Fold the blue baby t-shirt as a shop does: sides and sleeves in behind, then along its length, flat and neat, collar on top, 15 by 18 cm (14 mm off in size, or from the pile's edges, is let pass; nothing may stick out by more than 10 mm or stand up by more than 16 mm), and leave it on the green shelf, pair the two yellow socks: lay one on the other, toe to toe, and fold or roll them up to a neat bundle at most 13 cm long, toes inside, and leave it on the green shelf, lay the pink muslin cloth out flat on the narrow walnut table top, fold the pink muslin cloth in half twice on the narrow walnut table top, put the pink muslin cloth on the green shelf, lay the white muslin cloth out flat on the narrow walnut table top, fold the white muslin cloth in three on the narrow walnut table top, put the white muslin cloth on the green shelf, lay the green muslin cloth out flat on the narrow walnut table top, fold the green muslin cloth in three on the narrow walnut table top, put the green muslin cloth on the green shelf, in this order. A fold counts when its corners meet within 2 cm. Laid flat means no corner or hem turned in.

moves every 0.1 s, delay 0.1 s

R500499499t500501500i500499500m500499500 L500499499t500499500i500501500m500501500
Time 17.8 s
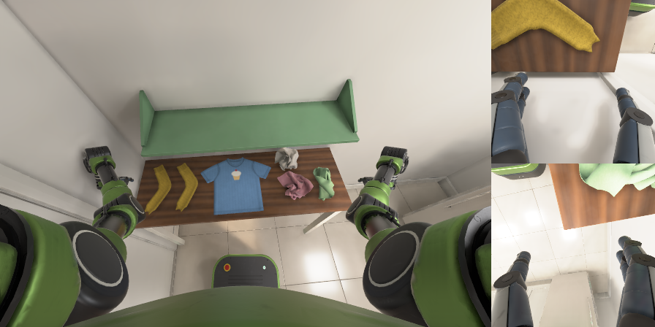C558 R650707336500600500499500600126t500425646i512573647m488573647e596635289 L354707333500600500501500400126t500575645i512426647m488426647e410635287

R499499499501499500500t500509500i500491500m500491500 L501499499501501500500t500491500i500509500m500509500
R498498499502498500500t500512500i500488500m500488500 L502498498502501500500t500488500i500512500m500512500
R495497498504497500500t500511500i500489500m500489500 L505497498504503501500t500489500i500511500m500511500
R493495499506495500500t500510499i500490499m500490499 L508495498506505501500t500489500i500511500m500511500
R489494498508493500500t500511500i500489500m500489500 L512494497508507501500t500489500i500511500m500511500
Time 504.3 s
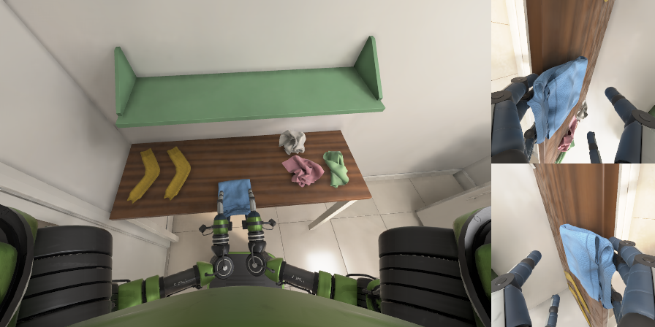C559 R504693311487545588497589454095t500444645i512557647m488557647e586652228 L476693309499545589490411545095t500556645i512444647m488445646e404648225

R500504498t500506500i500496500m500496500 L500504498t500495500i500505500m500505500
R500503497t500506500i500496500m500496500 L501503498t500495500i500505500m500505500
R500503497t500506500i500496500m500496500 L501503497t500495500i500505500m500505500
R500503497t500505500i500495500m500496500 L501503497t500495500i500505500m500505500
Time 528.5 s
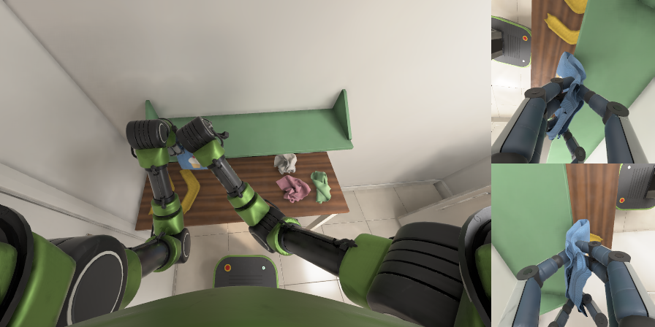C559 R463645354492598517503517402002t500492643i512511645m488511645e518643278 L436643352505598518476484596000t500511646i512494648m488496646e443655268

R500500509498500500500 L500500509498500500500
R500500512497499500500 L500501514497500500500
R500501515496499500500 L500501517496500500500
R500501518496500500500i500486494 L500502520496500500500
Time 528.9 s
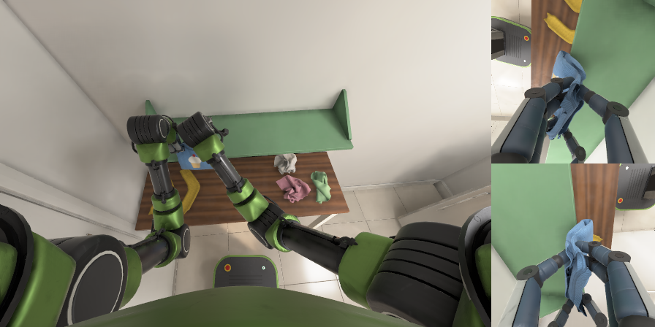C559 R462646357492599514504514401002t500492643i512511645m488511645e517641281 L436644356506599514476487596000t500511646i512494648m488496646e442654272

R500503521495500500500 L499502522496500500500
R500502522495500500500 L499503523495500500500
R500503523495500500500 L499504523495500499500
R499503522495500500500 L499505524495500499500
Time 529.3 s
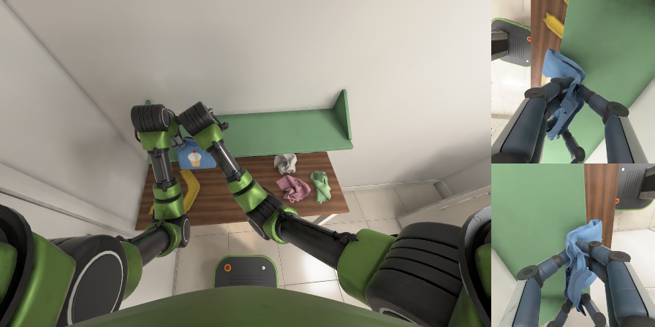C559 R462647364492599508504508400002t500492643i512511645m488511645e516637286 L436645364506599509477493597000t500511646i512494648m488496646e442651279

R499504522495500500500 L499505523495500500500
R499504522495500500500 L499506523495500500500
R500505522496500500500 L499506523496500500500
R500506522496500500500 L499508523496500500500
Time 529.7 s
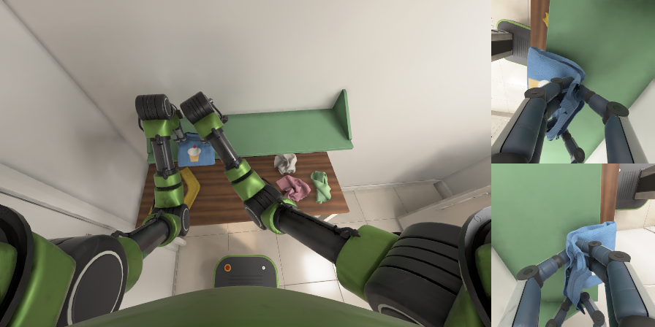C559 R461649371493600502504502400002t500492643i512511645m488511645e514633292 L435647371507600503477499597000t500511646i512494648m488496646e441648286

R500507522496500500500 L499508523496500500500
R499507522495499500500 L499509523496500500500
R500508522495500500500 L500510522495500500500
R500508521495500500500 L500510522495500499500
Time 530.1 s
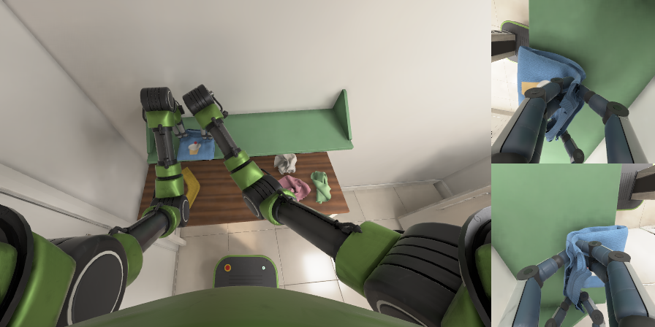C559 R460651379493600497505497400002t500492643i512511645m488511645e513627298 L434650379507600498477504597000t500511646i512494648m488496646e441644292

R500509520496500500500 L500510521496500499500
R500508519496500500500m500485493 L499509520496500500500
R500508518497500500500 L499509518497500500500
R500507514497500500500 L500508515497500500500
